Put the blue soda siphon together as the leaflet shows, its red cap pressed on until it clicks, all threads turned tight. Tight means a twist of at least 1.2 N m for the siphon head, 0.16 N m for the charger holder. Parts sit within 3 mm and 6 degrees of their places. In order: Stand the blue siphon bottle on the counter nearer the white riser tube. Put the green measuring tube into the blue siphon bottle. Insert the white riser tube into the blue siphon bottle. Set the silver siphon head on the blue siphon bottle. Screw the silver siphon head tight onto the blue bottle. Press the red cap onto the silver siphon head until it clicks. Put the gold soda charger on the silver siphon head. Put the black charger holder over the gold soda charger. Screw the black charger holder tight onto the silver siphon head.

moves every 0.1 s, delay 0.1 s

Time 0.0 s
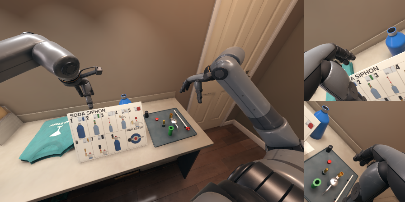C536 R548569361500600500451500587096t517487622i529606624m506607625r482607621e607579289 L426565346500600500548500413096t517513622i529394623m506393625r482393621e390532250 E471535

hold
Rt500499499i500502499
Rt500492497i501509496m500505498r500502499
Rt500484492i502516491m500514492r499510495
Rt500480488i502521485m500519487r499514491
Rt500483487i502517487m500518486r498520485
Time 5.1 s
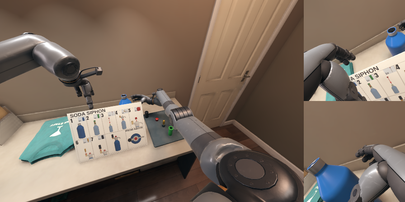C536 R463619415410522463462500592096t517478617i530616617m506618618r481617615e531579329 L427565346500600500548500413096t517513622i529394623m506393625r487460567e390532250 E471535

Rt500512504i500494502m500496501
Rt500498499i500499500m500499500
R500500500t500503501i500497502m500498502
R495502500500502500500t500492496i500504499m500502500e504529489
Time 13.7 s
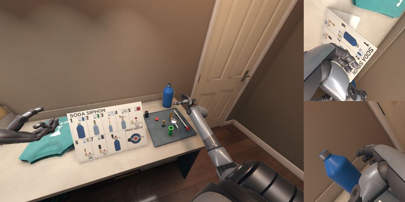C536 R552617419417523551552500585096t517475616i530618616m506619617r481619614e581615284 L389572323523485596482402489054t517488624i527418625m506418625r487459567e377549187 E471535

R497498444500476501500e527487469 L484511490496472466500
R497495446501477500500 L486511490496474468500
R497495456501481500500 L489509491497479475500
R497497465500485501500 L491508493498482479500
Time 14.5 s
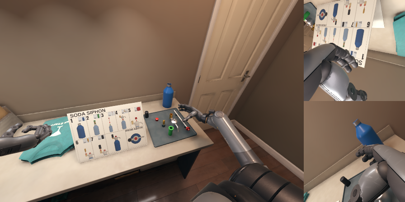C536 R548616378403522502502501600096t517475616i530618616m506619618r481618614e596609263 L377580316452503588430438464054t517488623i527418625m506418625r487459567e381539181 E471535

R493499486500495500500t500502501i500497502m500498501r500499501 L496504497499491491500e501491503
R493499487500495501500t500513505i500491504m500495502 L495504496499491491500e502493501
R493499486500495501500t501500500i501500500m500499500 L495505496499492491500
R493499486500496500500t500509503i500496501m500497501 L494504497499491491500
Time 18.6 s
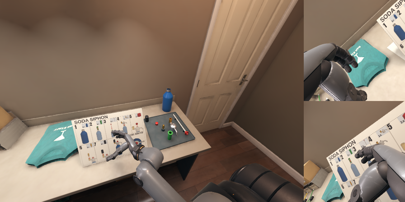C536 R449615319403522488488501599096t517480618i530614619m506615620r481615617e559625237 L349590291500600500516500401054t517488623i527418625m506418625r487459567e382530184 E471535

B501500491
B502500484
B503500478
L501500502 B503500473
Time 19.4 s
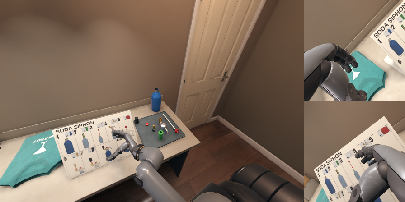C536 R449615319403522488488501599096t517480618i530614619m506615620r481615617e559625239 L349590292500600500516500401054t517488623i527418625m506418625r487459567e383530182 E471535

B506500447
R501500501 B507500443
L501500501500501500500 B507500438
B508499434
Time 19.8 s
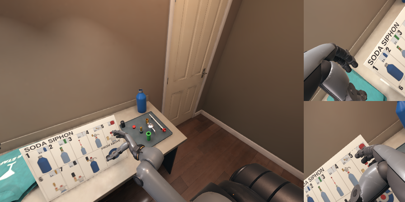C536 R450615319403522488488501599096t517480618i530614619m506615620r481615617e559625239 L349590292500600500516500401054t517488623i527418625m506418625r487459567e383530181 E471535

L501499501 B508499429
B508499427
B508499424
B509499421
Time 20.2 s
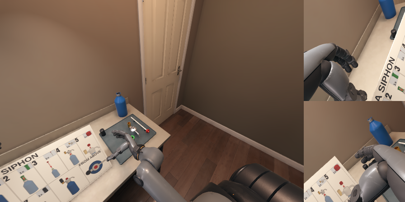C536 R450615319403522488488501599096t517480618i530614619m506615620r481615617e559625239 L350590292500600500515500401054t517488623i527418625m506418625r487459567e383530181 E471535

B510499419
R501500501 B510499418
B510499416
B509499415
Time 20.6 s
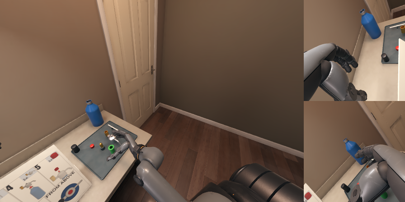C536 R450615319403522488488501599096t517480618i530614619m506615620r481615617e559625239 L350590292500600500515500401054t517488623i527418625m506418625r487459567e384530180 E471535

B509499416
B510499416
B510499416
B509499417
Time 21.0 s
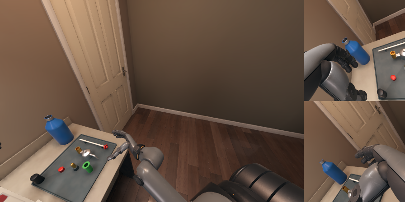C536 R450615319403522488488501599096t517480618i530614619m506615620r481615617e559625239 L350590292500600500515500401054t517488623i527418625m506418625r487459567e383530180 E471535

B509499418
B509499421
B509499422
B509499426
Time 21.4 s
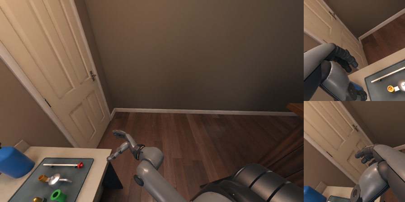C536 R450615319403522488488501599096t517480618i530614619m506615620r481615617e560625238 L350590292500600500515500401054t517488623i527418625m506418625r487459567e382530185 E471535

B508499429
B508499432
B507499436
B507499440
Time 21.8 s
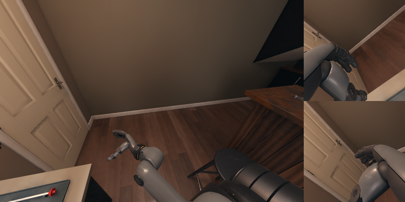C536 R450615319403522488488501599096t517480618i530614619m506615620r481615617e560625239 L350590292500600500515500401054t517488623i527418625m506418625r487459567e383530181 E471535

R500500499 B506499444
L500500499 B506499449
B505499454
B505499459
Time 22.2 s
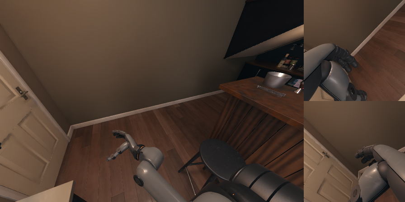C536 R450615319403522488488501599096t517480618i530614619m506615620r481615617e559625238 L349590292500600500515500401054t517488623i527418625m506418625r487459567e383530182 E471535

B504499464
L500499499 B503499469
B502499475
R500499499 B502499481
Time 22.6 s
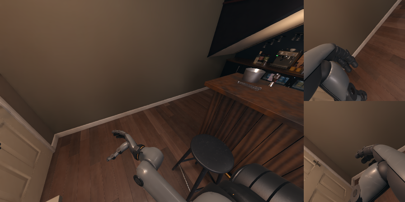C536 R450615319403522488488501599096t517480618i530614619m506615620r481615617e560625238 L349590292500600500515500401054t517488623i527418625m506418625r487459567e383530183 E471535

R499499499 L500500498 B502499487
L499500498500499500500 B501499493
B501499498
B505499500
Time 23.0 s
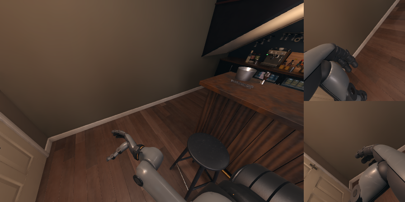C536 R449615319403522488488501599096t517480618i530614619m506615620r481615617e559625237 L349590291500600500516500401054t517488623i527418625m506418625r487459567e382530184 E471535

L501500500 B512499501
B520499502
B527500505
B534500507
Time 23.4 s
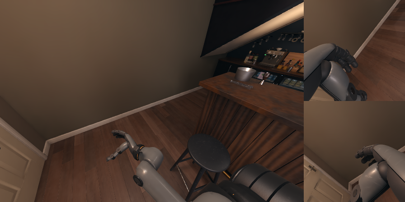C535 R449614319403522488488501599096t517480618i530614619m506615620r481615617e559625237 L349590292500600500516500401054t517488623i527418625m506418625r487459567e382530184 E471535

B540500508
B546500507
B551501507
B556501507
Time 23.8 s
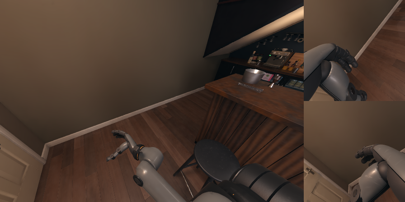C535 R449614319403522488488501599096t517480618i530614619m506615620r481615617e560625236 L349590292500600500516500401054t517488623i527418625m506418625r487459567e383530182 E471535

B559501506
B563501505
B566501504
B569502504
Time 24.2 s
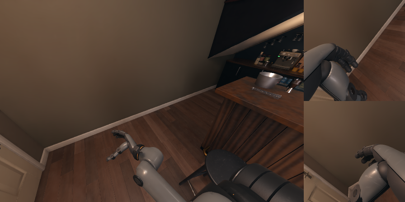C536 R449615319403522488488501599096t517480618i530614619m506615620r481615617e561625234 L349590291500600500516500401054t517488623i527418625m506418625r487459567e384530181 E471535

B569502503
B570501501
B571501499
B571501499
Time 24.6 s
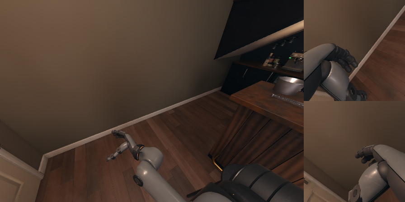C536 R449615319403522488488501599096t517480618i530614619m506615620r481615617e559625238 L349590291500600500516500401054t517488623i527418625m506418625r487459567e382530184 E471535

B569501500
B566501499
B563501499
B560501498
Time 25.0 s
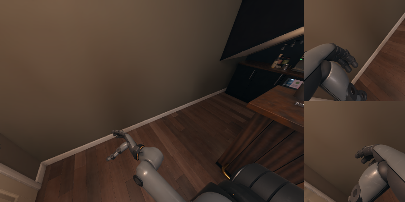C536 R449615319403522488488501599096t517480618i530614619m506615620r481615617e561625234 L349590291500600500516500401054t517488623i527418625m506418625r487459567e384530180 E471535

B556501498
B551501498
B547501498
B542500498
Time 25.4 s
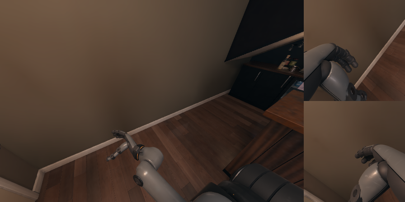C536 R449615319403522488488501599096t517480618i530614619m506615620r481615617e561625235 L349590291500600500516500401054t517488623i527418625m506418625r487459567e384530181 E471535

B535500498
B528500499
B522500500
B515500500
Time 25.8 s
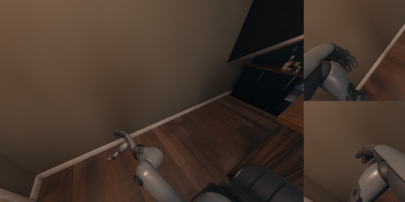C536 R450615319403522488488502599096t517480618i530614619m506615620r481615617e560625236 L349590291500600500516500401054t517488623i527418625m506418625r487459567e383530182 E471535

B508500501
R501499498 B502500503
B501501506
B504501512
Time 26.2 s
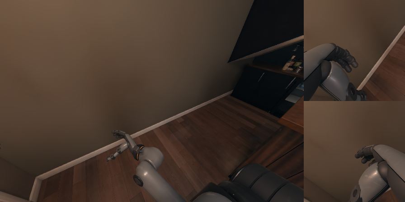C536 R449615319403522488488501599096t517480618i530614619m506615620r481615617e560625237 L349590291500600500516500401054t517488623i527418625m506418625r487459567e382530184 E471535

B507501517
B509501521
L498502501 B510501524
R499500500 B512501529
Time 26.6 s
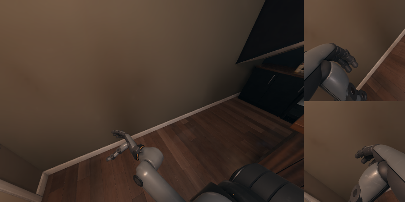C536 R449615319403522488488501599096t517480618i530614619m506615620r481615617e560625236 L349590291500600500516500401054t517488623i527418625m506418625r487459567e382530185 E471535

B514501533
L500499499 B517501537
B519501542
B520501545
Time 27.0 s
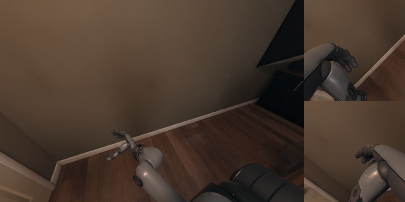C535 R449614319403522488488501599096t517480618i530614619m506615620r481615617e560625236 L349590291500600500516500401054t517488623i527418625m506418625r487459567e382530186 E471535

R499501501 B522501550
L500500499 B524502554
B525502559
R499500499500499500500 L499500499 B526502561
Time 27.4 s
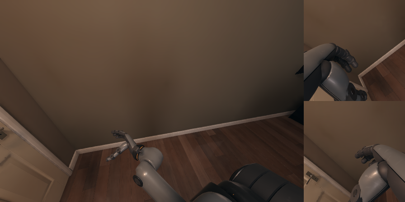C536 R449615319403522488488501599096t517480618i530614619m506615620r481615617e560625235 L349590291500600500516500401054t517488623i527418625m506418625r487459567e382530186 E471535

B527502562
L500500500 B529502566
B531502570
B531503573
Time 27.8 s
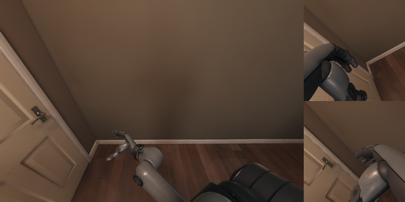C536 R449615319403522487487501599096t517480618i530614619m506615620r481615617e561625235 L349590291500600500516500401054t517488623i527418625m506418625r487459567e382530186 E471535

B532503576
L499500498 B533503578
B534503577
B534503580
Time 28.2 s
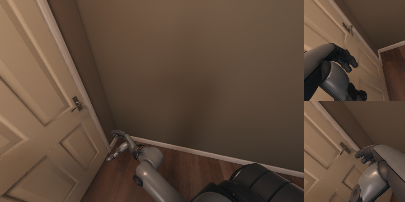C536 R449615319403522487487501599096t517480618i530614619m506615620r481615617e561625235 L349590291500600500516500401054t517488623i527418625m506418625r487459567e382530186 E471535

B535503581
B535503582
B535504582
R499499499 B536504584
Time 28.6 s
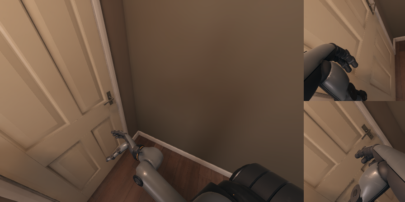C536 R449615318403522487487501599096t517480618i530614619m506615620r481615617e559625238 L349590291500600500516500401054t517488623i527418625m506418625r487459567e382530183 E471535

B536504581
B535503579
B535503578
B535503579
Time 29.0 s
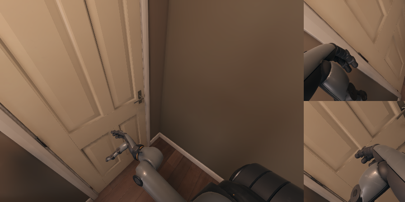C536 R449615318403522487487501599096t517480618i530614619m506615620r481615617e561625235 L349590291500600500516500401054t517488623i527418625m506418625r487459567e383530185 E471535

B534503579
B533503577
R500500499 B533503574
B532503572
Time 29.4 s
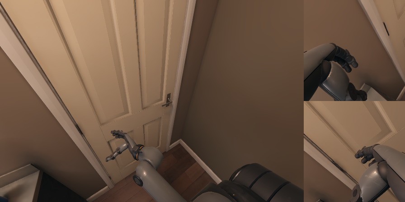C536 R449615318403522487487501599096t517480618i530614619m506615620r481615617e561625235 L349590291500600500516500401054t517488623i527418625m506418625r487459567e382530186 E471535

B531503570
B530503566
B529503562
L500500500 B527502558
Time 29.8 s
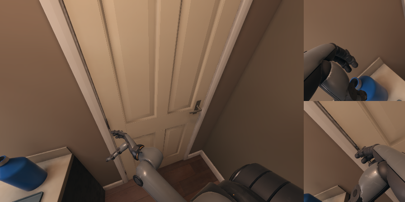C536 R449615318403522487487501599096t517480618i530614619m506615620r481615617e560625238 L349590291500600500516500401054t517488623i527418625m506418625r487459567e382530183 E471535

B526502555
B524502552
B523502550
B521502544
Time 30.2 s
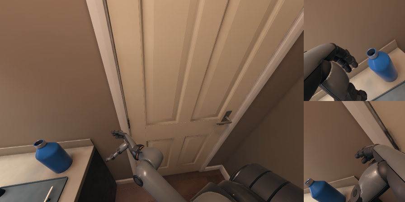C536 R449615318403522487487501599096t517480618i530614619m506615620r481615617e561625236 L349590291500600500516500401054t517488623i527418625m506418625r487459567e382530185 E471535

B519501539
R501500500 B517501536
L501499501 B515501533
B514501530
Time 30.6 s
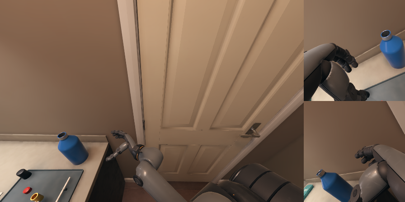C536 R449615319403522487487501599096t517480618i530614619m506615620r481615617e560625236 L349590291500600500516500401054t517488623i527418625m506418625r487459567e383530185 E471535

B512501526
B510501522
R501500500 L501500500 B508501518
R502499500500501500500 B506501514
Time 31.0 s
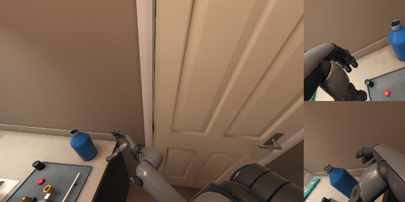C536 R449615319403522487487501599096t517480618i530614619m506615620r481615617e560625237 L349590291500600500516500401054t517488623i527418625m506418625r487459567e383530184 E471535

B503501509
B501501505
L501499500
hold
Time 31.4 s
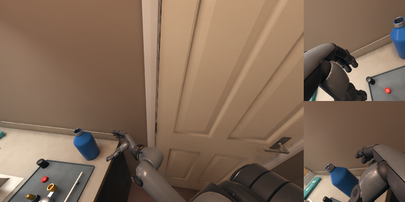C536 R449615319403522488488501599096t517480618i530614619m506615620r481615617e559625237 L349590291500600500516500401054t517488623i527418625m506418625r487459567e382530184 E471535

hold
hold
hold
R500500500
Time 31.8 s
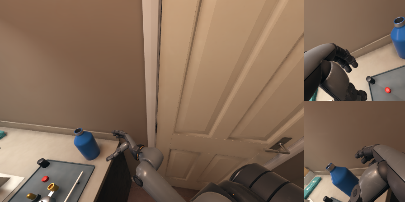C536 R449615319403522488488501599096t517480618i530614619m506615620r481615617e559625237 L349590291500600500516500401054t517488623i527418625m506418625r487459567e382530184 E471535

hold
hold
B500500500
E510501
E534505
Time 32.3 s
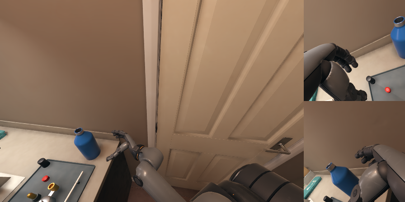C536 R449615319403522488488501599096t517480618i530614619m506615620r481615617e559625237 L349590292500600500516500401054t517488623i527418625m506418625r487459567e382530184 E472535

E566509
E598514
E624517
E639520
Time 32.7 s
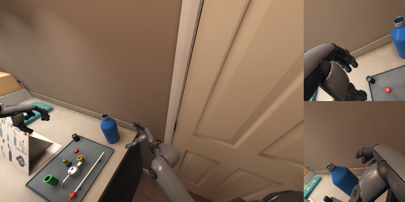C538 R479614330404522517518501598096t517480618i530614619m506615620r481615617e560624220 L375589333500600500486500401054t517488623i527418625m506418625r487459567e375529221 E489538

E642520
E632519
E611516
E580511
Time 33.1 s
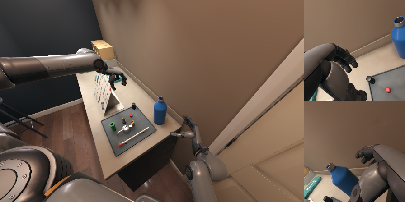C543 R546612322434522572574501567096t517480618i530614619m506615620r481615617e542622185 L466587388500600500428500430054t517488623i527418625m506418625r487459567e397527300 E526543

E546506
hold
hold
hold
